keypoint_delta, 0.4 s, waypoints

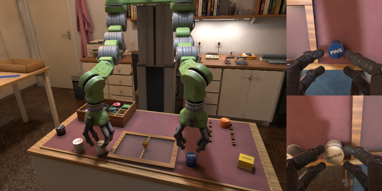R -196 492 661, -1 100 -5, 95 -1 -32, 33, tips 19 -25 146, 18 25 147, -18 25 147, -18 -25 146. L 157 452 576, 0 100 1, 95 0 -32, 37, tips 19 27 147, 18 -27 147, -18 -26 146, -18 26 147. Base. Camera 1374, -1 40 92, 100 3 0

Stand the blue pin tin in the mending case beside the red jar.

R500508500513500496487500505t500507500i500492500m500492500r500506500 L500500500496500502504500499t500500500i500500500m500500500r500499500 B500500500
